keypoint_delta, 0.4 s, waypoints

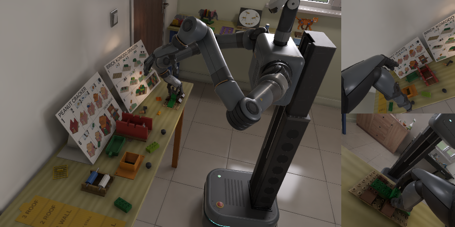R 88 929 1467, 1 100 0, 96 -1 -29, 26, tips 17 25 123, 25 68 124, 6 67 124, -14 43 56. L 4 554 1046, 0 100 0, 99 0 -12, 96, tips 17 13 122, 29 -106 123, 6 -107 125, -18 -107 121. Camera 977, 4 59 81, 100 -7 0

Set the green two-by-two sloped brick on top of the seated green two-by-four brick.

R501501500516500496487500504t503527491i499487496m500487495r500500500 L499500500
